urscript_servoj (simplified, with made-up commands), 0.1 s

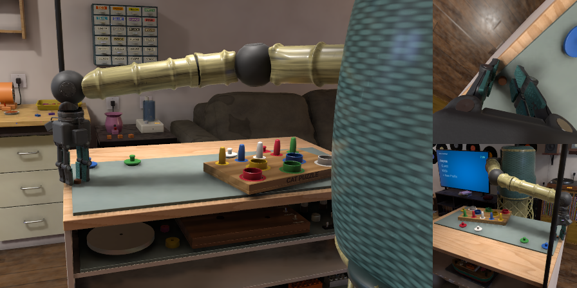R joints 88 -9 82 55 93 82 -125, 814 312 29, 0 0 -100, 17 -99 0, 34. Torso joints 601. Camera -240 675 380, 76 -61 -24, -62 -79 2
servoj([1.5318, -0.1606, 1.4249, 0.9686, 1.6193, 1.4315, -2.1855])
rq_move(178)
set_torso([0.601])

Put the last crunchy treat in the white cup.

servoj([1.5321, -0.1629, 1.4253, 0.9660, 1.6200, 1.4325, -2.1861])
rq_move(221)
